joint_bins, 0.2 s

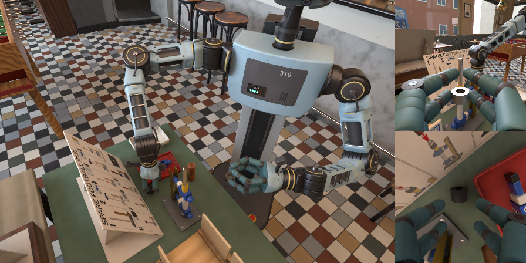R joints 93 59 -123 100 -94 59 19, 448 -309 69, 0 1 -100, -93 -37 0, 40, tips 18 -28 131, 19 28 131, -19 28 131, -19 -28 131. L joints 11 32 -28 119 -82 38 -147, 443 -17 304, 29 -96 0, -96 -29 0, 4, tips 19 11 129, 19 -9 128, -19 -18 131, -19 19 131. Torso joints 686. Base. Camera 844 24 847, -66 -26 -70, -40 92 3

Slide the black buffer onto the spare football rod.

126 126 128 126 127 126 128 90 128 129 128 128 127 128 128 128 128 128 128 128 128 128 128 128 128 128 128 8 128 128 128 128 128 128 128 128 128 128 128 128 128 128 128 128
